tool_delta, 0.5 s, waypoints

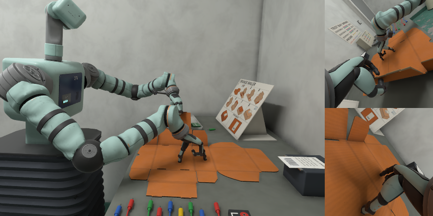R 115 357 761, 1 100 0, 98 -1 18, 61, tips 13 -11 102, 13 87 104, 5 37 63. L 68 247 973, 6 99 -13, -42 15 89, 4, tips 14 -26 89, 16 -49 87, 5 -37 57. Base. Camera 368, 0 20 98, 100 0 0

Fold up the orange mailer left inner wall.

R499499512501500501485t504505501i502487503m500500500 L522467497472500500496t501494498i500501501m500500497
